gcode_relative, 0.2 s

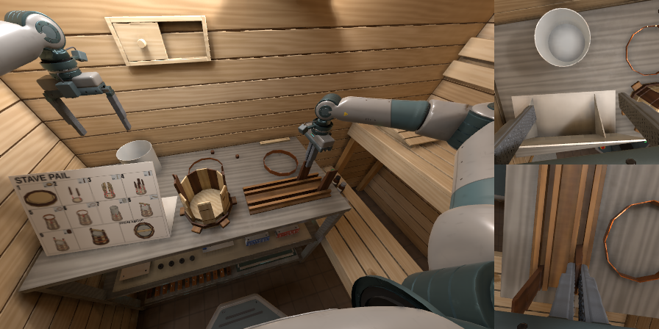R 575 -405 1000, 0 0 -100, 100 1 0, 7. L 723 333 1199, 0 0 -100, 0 -100 0, 128. Base. Camera 136 -20 1508, 69 -17 -71, -24 -97 0

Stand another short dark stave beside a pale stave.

T1 G91 G1 X0.2 Y-0.1 Z12.5 A0.0 B0.0 C0.0 S0.0
